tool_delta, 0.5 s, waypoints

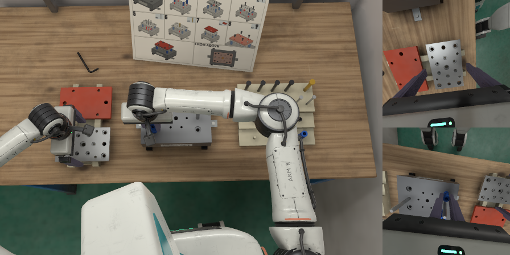R -109 986 254, 0 100 0, -100 0 -2, 19. L -342 1039 218, 0 100 0, 2 0 -100, 128. Base. Camera 1104, 1 97 25, 100 -1 0

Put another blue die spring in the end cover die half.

R500500502501500499511 L499501501 B500500500
